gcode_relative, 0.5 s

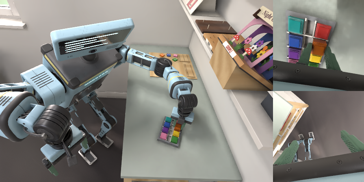R 466 -372 270, 0 0 -100, 0 -100 0, 110. L 654 156 52, 1 -1 -100, 95 30 0, 33. Base. Camera 782 -451 856, -42 58 -70, 78 63 5

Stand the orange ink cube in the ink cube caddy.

T2 G91 G1 X0.5 Y0.1 Z-14.0 A0.0 B0.0 C0.0 S0.0
